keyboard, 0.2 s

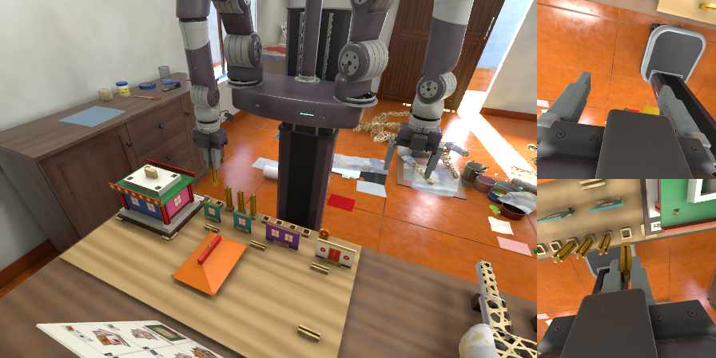R -175 462 736, -1 100 -1, -91 0 41, 15. L 388 402 623, 0 100 -1, -91 1 41, 94. Base. Camera 1384, 1 58 82, 100 -1 0

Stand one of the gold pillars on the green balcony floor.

R> a12 r47 s2 x15
